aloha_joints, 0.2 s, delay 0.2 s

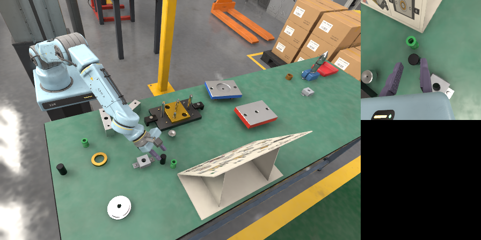R joints -20 54 -1 67 -126 -25 -53, 779 300 57, 55 46 -70, 64 -77 0, 38. Torso joints 428. Camera 1157 94 765, -54 39 -74, 46 88 13
[-0.341, 0.947, -0.020, 1.169, -2.200, -0.435, -0.932, 0.53, 0.428]

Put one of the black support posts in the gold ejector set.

[-0.349, 0.971, -0.027, 1.139, -2.200, -0.438, -0.923, 0.53, 0.428]
